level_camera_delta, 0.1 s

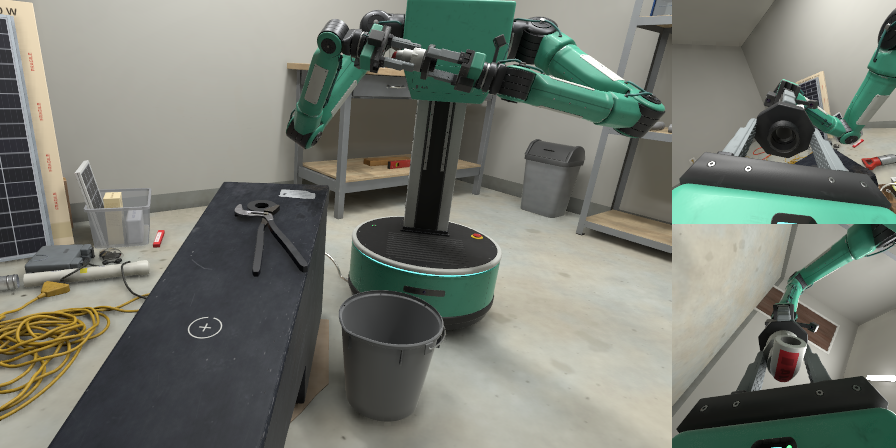R 188 -40 1162, 95 17 -25, 29 -75 60, 51. L 233 -30 1153, -95 -18 24, 12 50 86, 76. Camera 874, 2 33 94, 100 -6 0

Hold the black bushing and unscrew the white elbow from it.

R500500500500500500492 L500501498500498500491
